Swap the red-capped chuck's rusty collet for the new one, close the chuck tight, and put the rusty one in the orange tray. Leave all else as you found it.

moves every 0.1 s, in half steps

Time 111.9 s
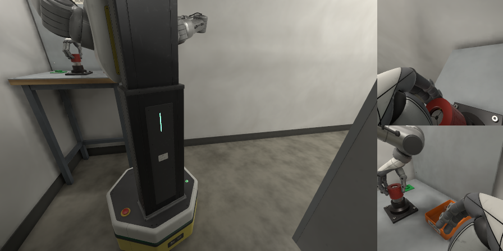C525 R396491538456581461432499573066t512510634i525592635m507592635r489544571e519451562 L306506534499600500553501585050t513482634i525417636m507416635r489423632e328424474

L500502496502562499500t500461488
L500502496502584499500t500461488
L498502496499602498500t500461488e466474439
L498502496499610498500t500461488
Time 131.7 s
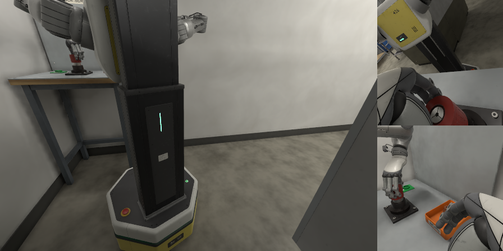C525 R395491538456581461432499573066t512510634i525592635m507592635r489544571e519451562 L307507535499600500416499555056t513485634i526412635m506413636r489419632e313445471

L498498495502392499500t499506500i499494500m500496500e434508413
L498498495502388499500t500502500i500498500m500500499e421528389
L498496495504388498500i500502500m500502500
L498496496504388498500t500498500i500503500
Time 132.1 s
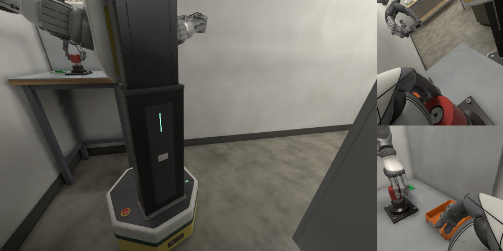C525 R395491537456581461432499573066t512510634i525592635m507592635r489544571e519451562 L306507535498600498402498478066t512490634i525407635m506409635r489409632e300445450

L501494497504388498500i500503500
L503496497504388500500e493444408
L502498495504396500500
L503498497504406500500e531414462
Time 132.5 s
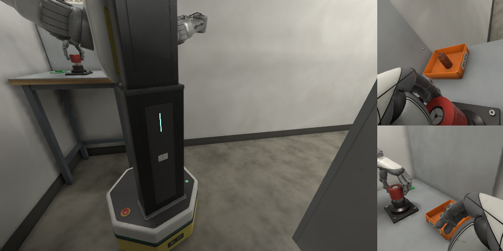C525 R395491537456581461432499573066t512510634i525592635m507592635r489544571e519451562 L306507534499600498448498415063t512488634i525410635m506410636r489409632e298434431

L504498498504416500500
L504496498503436501500e562402516
L505498496503452501500
L498498496501460502500e568426539
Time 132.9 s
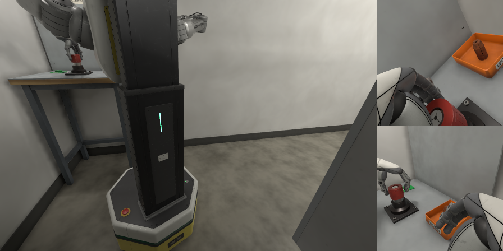C525 R395491537456581461432499573066t512510634i525592635m507592635r489544571e519451562 L306507535500600499495499400063t512488634i525410635m506410636r489409632e311414433

L499496494501462502500e538462520
L502498495501462502500e499500498
L504502494500448500500e464538483
L501502497500420500500e447564489
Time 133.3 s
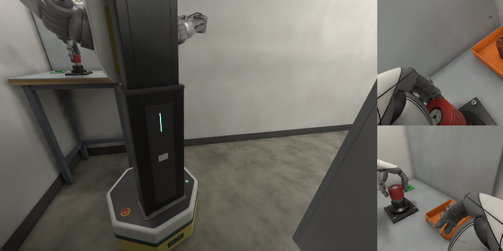C525 R395491537456581461432499573066t512510634i525592635m507592635r489544571e519451562 L307507534500600499526499404063t512488634i525410635m506410636r489409632e312412433

L497498499503398501500e454568514
L500496500503390501500e482546548
L504498498500388500500
L506500499498388501500
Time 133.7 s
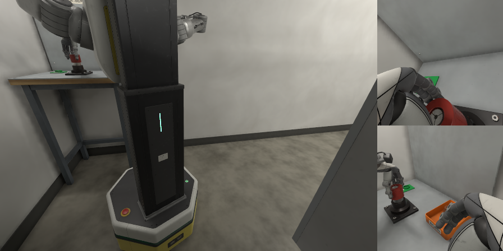C525 R395491537456581461432499574066t512510634i525592635m507592635r489544571e519451562 L306507534501600500587499450063t512488634i525410635m506410636r489409632e308421440

L506498499499388503500e561484606
L504498498498388501500
L504498498496390502500
L504500498496390500500e557520597
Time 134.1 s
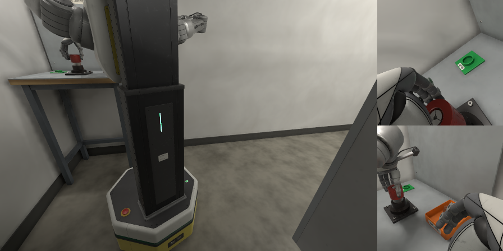C525 R395491538456581461432499573066t512510634i525592635m507592635r489544571e519451562 L306507534500600501596499529063t512488634i525410635m506410636r489409632e319419459

L504500498497388499500e561522591
L505498498497388499500
L505498498497410499500
L504500498497452499500
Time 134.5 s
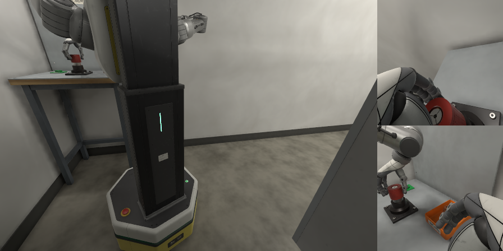C525 R396491538456581461432499574066t512510634i525592635m507592635r489544571e519451562 L307507534500600501549500587063t512488634i525410635m506410636r489409632e328424474

hold
hold
hold
L501500497500502500500t500497500i500503500m500503500r500503500
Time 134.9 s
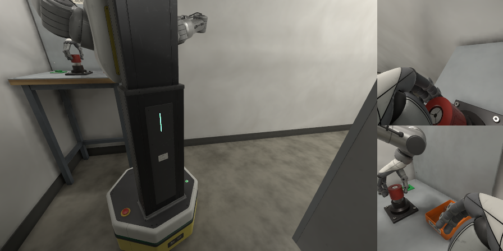C525 R395491537456581461432498573066t512510634i525592635m507592635r489544571e519451562 L307507534500600500544500590063t512488634i525410635m506410636r489409632e328426475

L501500497500504500500t501494500i500507500m500507500r500506500
L500498496502508499500t501491500i500510500m500510500r500509500
L500498496502516499500t502489500i500511500m500511500r500511500e501494497
L500498496500532500500t500498500i500502500m500501500r500505500
